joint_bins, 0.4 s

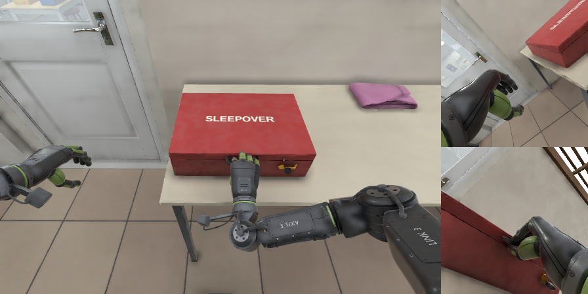R joints 55 23 -111 100 -50 -98 112, 504 -47 105, 90 -2 -45, 45 -1 90, 0, tips 15 38 124, 21 47 124, 4 48 123, -12 47 122, -27 51 108. L joints 49 97 -74 126 29 -23 61, 424 367 155, 30 -6 -95, -94 17 -31, 40, tips 15 -19 124, 21 -74 125, 4 -75 125, -13 -75 122, -27 -77 109. Torso joints 427. Base. Head 0 48. Camera 100 2 614, 67 0 -74, 0 -100 0

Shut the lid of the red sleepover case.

129 129 129 130 128 128 126 0 125 117 132 129 132 129 128 128 128 128 128 128 128 129 128 128 128 128 128 128 128 128 107 128 128 128 128 128 128 128 128 128 128 128 128 128 128 128 128 128 128 128 128 128
